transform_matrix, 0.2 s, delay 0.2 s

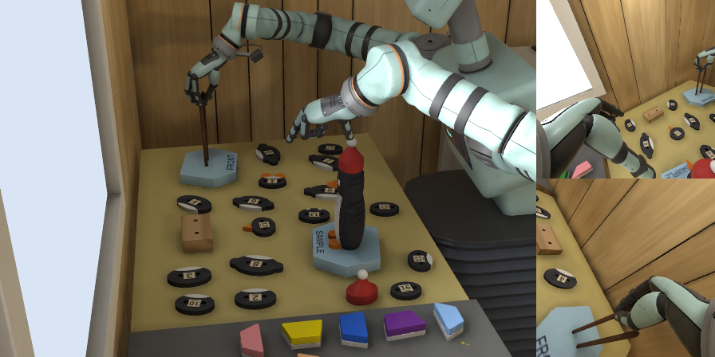R 665 -194 187, 10 -5 -99, 94 34 8, 0, tips 12 35 104, 17 43 104, 3 47 106. L 465 269 291, 0 -50 -87, -100 0 0, 61, tips 13 11 103, 13 -89 104, 5 -36 63. Base. Camera 625 1424 805, -6 -89 -45, -100 8 -2
right matrix: -0.332 0.938 0.099 0.665 0.940 0.338 -0.047 -0.194 -0.077 0.078 -0.994 0.187; gripper: 0.000; thumb: 0.012 0.035 0.104; index: 0.017 0.043 0.104; middle: 0.003 0.047 0.106
left matrix: -0.002 -1.000 -0.003 0.465 -0.865 0.003 -0.501 0.269 0.501 0.002 -0.865 0.291; gripper: 0.061; thumb: 0.013 0.011 0.103; index: 0.013 -0.089 0.104; middle: 0.005 -0.036 0.063
base: 0.000 0.000 0.000

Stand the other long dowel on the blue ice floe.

right matrix: -0.333 0.938 0.097 0.664 0.940 0.339 -0.046 -0.194 -0.076 0.076 -0.994 0.180; thumb: 0.013 0.041 0.102; index: 0.018 0.040 0.103; middle: 0.003 0.043 0.104
left matrix: -0.002 -1.000 -0.003 0.465 -0.866 0.003 -0.501 0.269 0.501 0.002 -0.866 0.291; thumb: 0.013 0.010 0.103; index: 0.014 -0.089 0.104
